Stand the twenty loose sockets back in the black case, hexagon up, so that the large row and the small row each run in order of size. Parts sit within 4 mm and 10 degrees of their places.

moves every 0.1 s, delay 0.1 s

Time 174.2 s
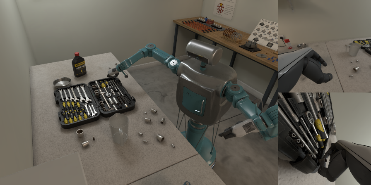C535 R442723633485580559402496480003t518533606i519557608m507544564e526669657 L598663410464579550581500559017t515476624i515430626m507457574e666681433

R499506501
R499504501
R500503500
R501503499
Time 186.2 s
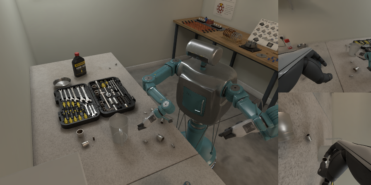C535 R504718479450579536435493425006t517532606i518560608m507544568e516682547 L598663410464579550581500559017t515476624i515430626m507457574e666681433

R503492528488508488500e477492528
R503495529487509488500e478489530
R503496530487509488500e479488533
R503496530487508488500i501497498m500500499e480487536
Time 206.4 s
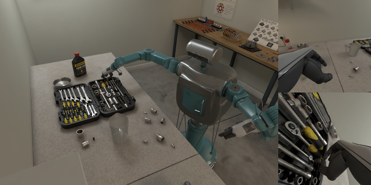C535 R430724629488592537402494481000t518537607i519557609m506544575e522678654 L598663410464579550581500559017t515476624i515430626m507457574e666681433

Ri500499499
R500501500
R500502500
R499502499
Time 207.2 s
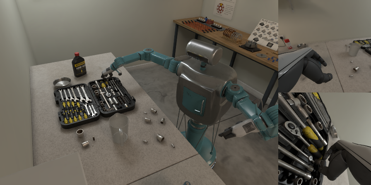C535 R430725628487592537402494481000t518537607i518557608m506544575e522678654 L598663410464579550581500559017t515476624i515430626m507457574e666681433

R500500502
R498500501
R498500499
R500499499
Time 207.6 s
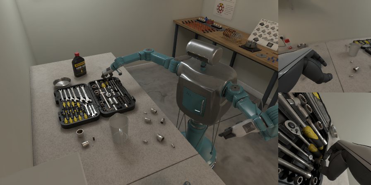C535 R430725629487592537402494481000t518537607i518557608m506544575e522678654 L598663410464579550581500559017t515476624i515430626m507457574e666681433

R501498500
R501498500
hold
hold
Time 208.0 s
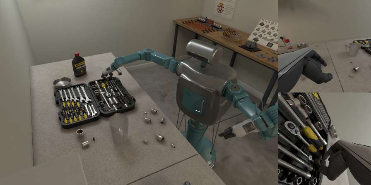C535 R430724629487592537402494481000t518537607i518557608m506544575e522678654 L598663410464579550581500559017t515476624i515430626m507457574e666681433

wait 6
R500498500t500495500i499505500
R500497500500499500500t500492500i499508500
R501498501496498502500
R502500501492497503500t500495500
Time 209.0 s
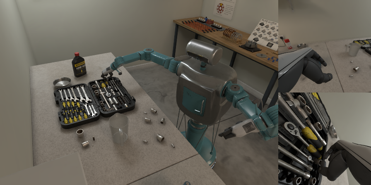C535 R430723629487592536402494480006t518532607i518562608m506544575e523678655 L598663410464579550581500559017t515476624i515430626m507457574e666681433

R502501501490497503500
R502502501490496503500
R502502501490496503500
R503502501490496503500
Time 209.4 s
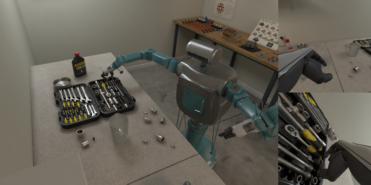C535 R431724629481596522404487477010t518529607i517565608m506544575e528680659 L598663410464579550581500559017t515476624i515430626m507457574e666681433

R502501501490496504500
R502502501491497503500
R501503501494498502500
R500505500
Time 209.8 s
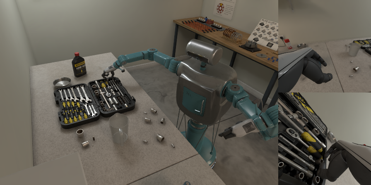C535 R432725628476597508406479474010t518529607i517565608m506544575e532681661 L598663410464579550581500559017t515476624i515430626m507457574e666681433

R499506499
R498505499
R499503500
hold
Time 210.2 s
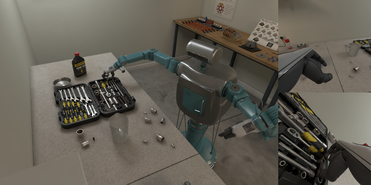C535 R431726628476597507406479474010t517529607i517565608m506544575e531681661 L598663410464579550581500559017t515476624i515430626m507457574e666681433

Rt500503500i500497500
Rt500505500i501494500
hold
Rt500501500i501494500
Rt500498499i500499499
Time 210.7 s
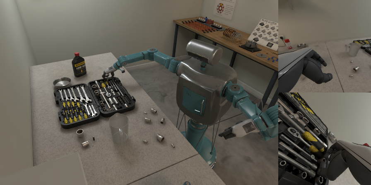C535 R431727628476597507406479474005t518532607i518560609m506544575e531681661 L598663410464579550581500559017t515476624i515430626m507457574e666681433

Rt500501499i500497498m500500498
Rt500502498m500500497
Rt500504499i501496498m500500497
Rm500500497
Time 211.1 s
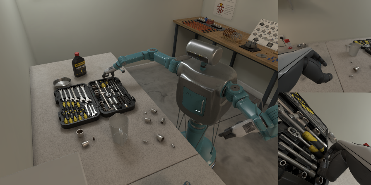C535 R431727628476597507406479474005t518532606i518560608m506544572e531681661 L598663410464579550581500559017t515476624i515430626m507457574e666681433

Rt500503499m500500497
Rm500500497
Rm500500497
R499500500501500499500
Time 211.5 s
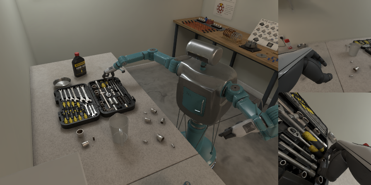C535 R431727628476597507406479474005t518532606i519560608m506544569e531681661 L598663410464579550581500559017t515476624i515430626m507457574e666681433

R499498499503500497500m500500497
R499497499505500495500
R498497499506500493500
R498497498507500492500t500502499i500497499
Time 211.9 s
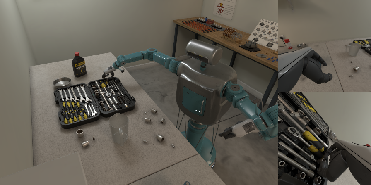C535 R431726628482597513405486473005t518532607i519560608m507544566e528680659 L598663410464579550581500559017t515476624i515430626m507457574e666681433

R498498498508500492500t500501499
R498498499508500492500m500500501
R498498499508500492500m500500502
R499499499506500494500
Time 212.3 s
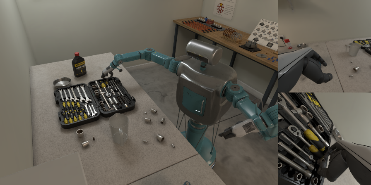C535 R431725628494597525404501472004t518532607i518560608m507544566e522678654 L598663410464579550581500559017t515476624i515430626m507457574e666681433

R500499499503499497500
hold
R500500500500500500500
hold
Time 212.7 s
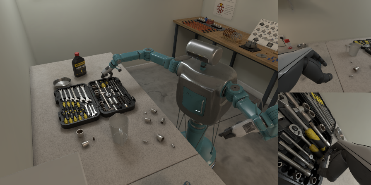C535 R431725628496596527404504472004t518532607i518560608m507544567e521677653 L598663410464579550581500559017t515476624i515430626m507457574e666681433

hold
R500501499
R499502499
R499502499
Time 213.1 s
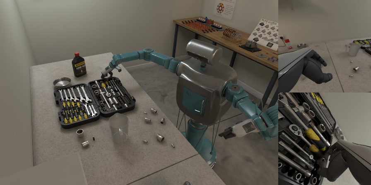C535 R431725628496596527404504472004t518532607i518560608m507544567e521677653 L598663410464579550581500559017t515476624i515430626m507457574e666681433

R500502500
hold
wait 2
Ri500499499
Rt499500500i500499500
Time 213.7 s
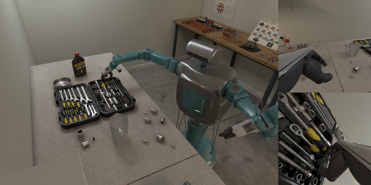C535 R431726628496596527404504472004t518532607i518560608m507544567e521677653 L598663410464579550581500559017t515476624i515430626m507457574e666681433

Rt500499500i500501500
Rt500498500i500502500
Rt500497500i499505500m500500501
Rt500498500m500500503
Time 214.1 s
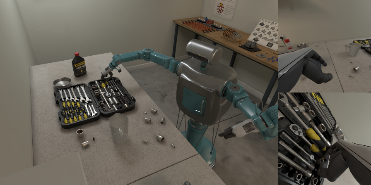C535 R431726628496596527404504472007t518531607i518562608m507544568e521677653 L598663410464579550581500559017t515476624i515430626m507457574e666681433

Ri500502500m500500505
Rm500500505
hold
Rt500501500i500500499m500500502
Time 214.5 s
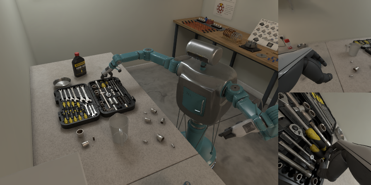C535 R431726628496596527404504472009t518530607i518564608m507544573e521677653 L598663410464579550581500559017t515476624i515430626m507457574e666681433

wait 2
R500491502
R501482506501501500500
R502477515502501501500
R503478524504502502500t499496500i499503500
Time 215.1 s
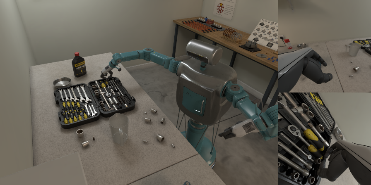C535 R431721630496596528404504473008t518530607i518564607m507544574e521677654 L598663410464579550581500559017t515476624i515430626m507457574e666681433

R505485536506503503500t499495500i499504500
R506493545507504504500t499496500e516507513
R507499550507504504500e517509513
R507502550508504504500e517508512 Le498501500
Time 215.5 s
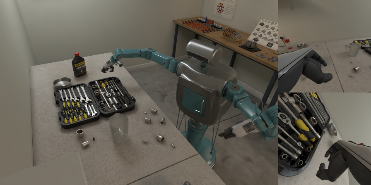C535 R433716646493593536403501477014t517526606i517568608m507544574e528679658 L598663410464579550581500559017t515476624i515430626m507457574e666682432

R506503550508504503500e516506510
R507503550508504503500
R507504550508504503500
R506503549509504504500
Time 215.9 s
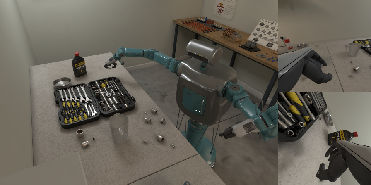C535 R435716667491588547401499483015t517526606i517568608m507544574e534681662 L598663410464579550581500559017t515476624i515430626m507457574e666682433

R506503550509504503500
R507503550508503503500
R506502549508503503500e508504504
R506503549508504503500e505505502
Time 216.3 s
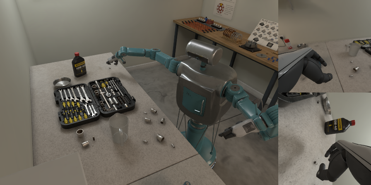C535 R437717689489581557401496488015t517526606i517568608m507544574e538682665 L598663410464579550581500559017t515476624i515430626m507457574e666682433

R506503547508504502500
R506503544508503502500
R505502536507502502500
R503501528505502501500
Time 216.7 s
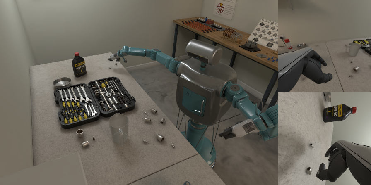C535 R440718708490574566401494492015t517526606i517568608m507544574e538683665 L598663410464579550581500559017t515476624i515430626m507457574e666682432

R502501521504502501500
R501501515503501501500
R501500509
hold
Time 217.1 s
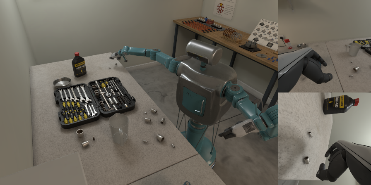C535 R440719717490571570400493493015t517526606i517568608m507544574e537682664 L598663410464579550581500559017t515476624i515430626m507457574e666682432

R500500500
hold
hold
R500508501500501500500
R500517502500502500500
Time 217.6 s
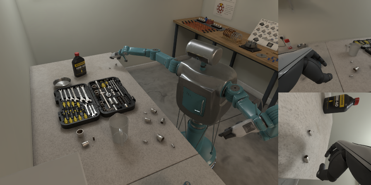C535 R440719717490571570400493493015t517526606i517568608m507544574e537682664 L598663410464579550581500559017t515476624i515430626m507457574e666682432

R500523502500502500500
R500525502500502500500
R500523501
R500518500
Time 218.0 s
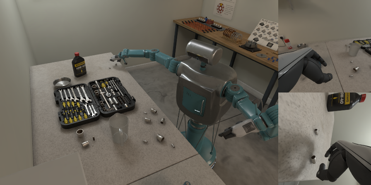C535 R441728718492571570400493496015t517526606i517568608m507544574e535684663 L598663410464579550581500559017t515476624i515430626m507457574e666682432

R500513500
R500510500
R501508500e500505499
R500507500
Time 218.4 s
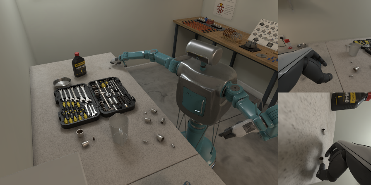C535 R441734718493571570400493496015t517526606i517568608m507544574e534685662 L598663410464579550581500559017t515476624i515430626m507457574e666681433

R500505500
R500503500
R500502500
hold
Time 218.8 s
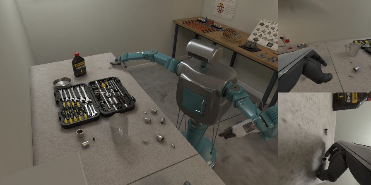C535 R441736718492571570400493496015t516526606i517568608m507544574e534685662 L598663410464579550581500559017t515476624i515430626m507457574e666681433

Rt502499500
Rt502502500i500497500
Rt502505500i501495500
hold
Ri501495500
Ri500495500
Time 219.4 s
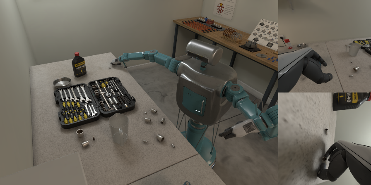C535 R441736718493571570400493496009t516529606i518564608m507544574e534685662 L598663410464579550581500559017t515476624i515430626m507457574e666681433

Ri500495500
Rt501502500i500495500
Ri500499500
Rt501501500i500499499
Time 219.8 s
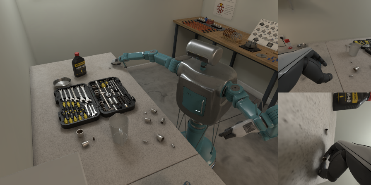C535 R441736718492571570400493496005t516531606i518559608m507544574e534685662 L598663410464579550581500559017t515476624i515430626m507457574e666681433

Rt501501499i500498498m500500497
Rt502502499i501496498
Rm500500497
Rm500500497
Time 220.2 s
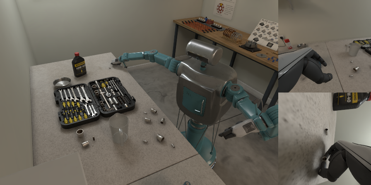C535 R441736718492571570400493496004t517532606i518559608m507544571e534685662 L598663410464579550581500559017t515476624i515430626m507457574e666681433

hold
Rt501501500m500500497
hold
R500500500
R500499500
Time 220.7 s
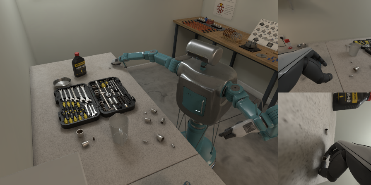C535 R441736718492571570400493496004t517533606i518559608m507544568e534685662 L598663410464579550581500559017t515476624i515430626m507457574e666681433

R500497500
R500495499t500500499i500497499m500500499
R500492499
R500489499499501500500m500500501
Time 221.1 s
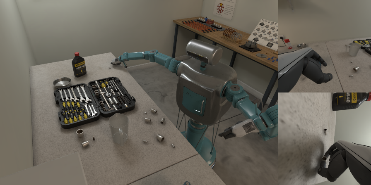C535 R441734718492571570400493496004t518532606i518559608m507544567e534685662 L598663410464579550581500559017t515476624i515430626m507457574e666681433

R499486497497501500500m500500501
R499481493495501500500
R498482487491502500500
R497487481486504500500
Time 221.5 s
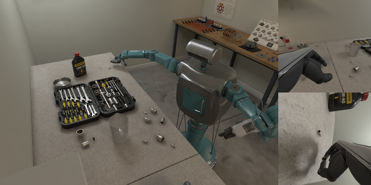C535 R440727715493575566400493498005t517532606i518559608m507544568e535683663 L598663410464579550581500559017t515476624i515430626m507457574e666681433

R496493477483504500500
R496496476482504501500
R497499476482504501500
R497500476482504501500
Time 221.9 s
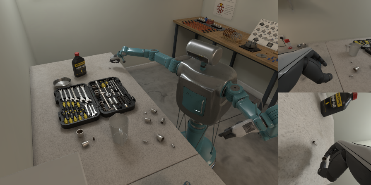C535 R439725705496588547400493506005t517532606i518559608m507544568e533683662 L598663410464579550581500559017t515476624i515430626m507457574e666681433

R497500476482504501500
R497500476482504501500
R497501477482504502500
R497501477482504502500
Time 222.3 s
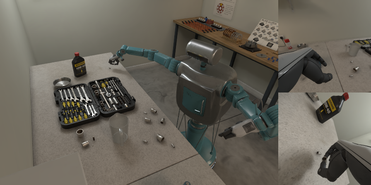C535 R438726694497597523401494513005t517532606i518559608m507544568e532683661 L598663410464579550581500559017t515476624i515430626m507457574e666681433

R498501477482504502500
R498501477482503502500
R498501477482503503500
R498502477482504503500
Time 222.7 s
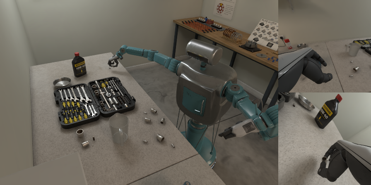C535 R437726684495600497402496520005t517532606i518559608m507544568e532684661 L598663410464579550581500559017t515476624i515430626m507457574e666681433

R498502476482503503500e503508501
R497502476482503503500e502510500
R497502476483503503500
R498502477483503504500
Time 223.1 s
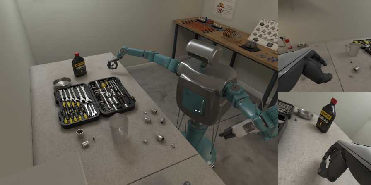C535 R436727672490595472403497526005t517532606i518559608m507544568e534687662 L598663410464579550581500559017t515476624i515430626m507457574e666682433

R498502477482503504500
R498503476482503504500
R498504478484503504500
R499505482487503504500
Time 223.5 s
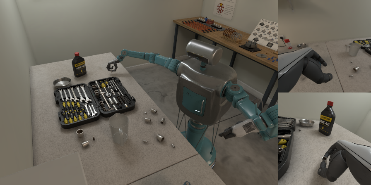C535 R435728662483585450405499530005t517532606i518559608m507544568e536692662 L598663410464579550581500559017t515476624i515430626m507457574e666682433

R499506486490502503500
R499508490492501502500
R499509492494501502500
R500509494495501502500
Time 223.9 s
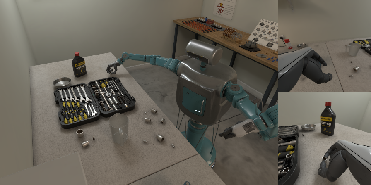C535 R434730656479576439406500533005t517532606i518559608m507544568e538696662 L598663410464579550581500559017t515476624i515430626m507457574e666682433

R500508496
R500507498498500501500
R500506498
R500505498499500500500
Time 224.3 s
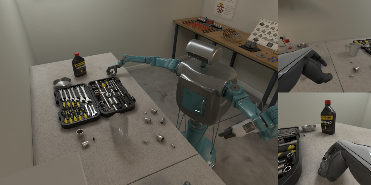C535 R434734654477573436406500533005t517532606i518559608m507544568e539698662 L598663410464579550581500559017t515476624i515430626m507457574e666682433

R500503499499500500500
hold
hold
hold
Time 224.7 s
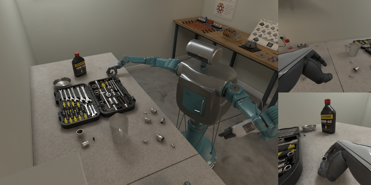C535 R434735653477572435406500533004t517532606i518559608m507544568e539699662 L598663410464579550581500559017t515476624i515430626m507457574e666682433

Ri500498500
Ri500499500
Rt500499500i500501500
Rt500498500i500502500
Rt500497500i500503499
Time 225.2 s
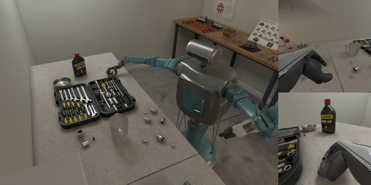C535 R434735653477572435406500533006t517531606i518560608m507544568e539699662 L598663410464579550581500559017t515476624i515430626m507457574e666682433

Rt500496500i500503500
Rt499493501i499508499m500500502
Rt500496500i499507500m500500504
Rm500500505
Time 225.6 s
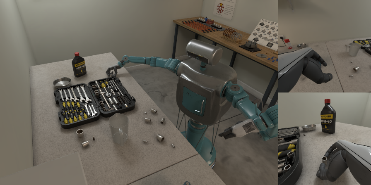C535 R434735653477572435406500533016t517525606i517567607m507544569e539699662 L598663410464579550581500559017t515476624i515430626m507457574e666682433

Rm500500504
hold
Rm500500502
R500500500502499500500
R500499500505498499500
